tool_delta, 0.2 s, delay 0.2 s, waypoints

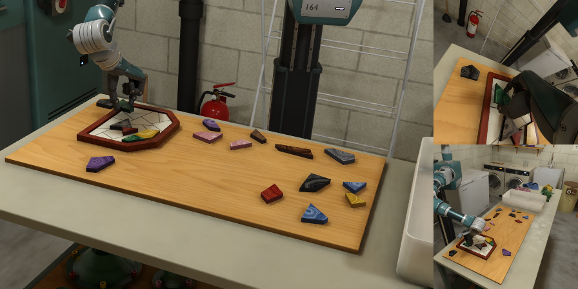R -194 595 1456, 0 100 1, 66 -1 75, 17, tips 16 26 124, 16 70 125, 6 44 68, -10 41 60, -22 40 55. Base. Camera 656, 3 43 90, 100 -7 0

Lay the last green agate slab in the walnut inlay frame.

R500501502500499500485t500504499i500496499m500500500r500500500l501500501
